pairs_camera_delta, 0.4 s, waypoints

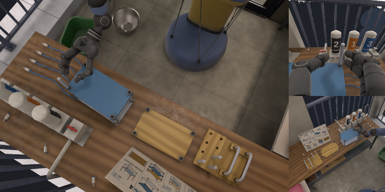R -313 -94 928, -53 84 13, -82 -55 18, 43, tips 0 -33 176, 15 32 178, -15 32 178. Base. Camera 1112, 0 -28 -96

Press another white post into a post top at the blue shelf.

position x=+139 y=+58 z=+4 rotation rx=+17.2 ry=+7.4 rz=-10.0 grip=+1 thumb thumb_x=+0 thumb_y=+0 thumb_z=+0 index index_x=+0 index_y=+0 index_z=+0 middle middle_x=+0 middle_y=+0 middle_z=+0 | base forward=+0 left=+0 turn_left=+0.0
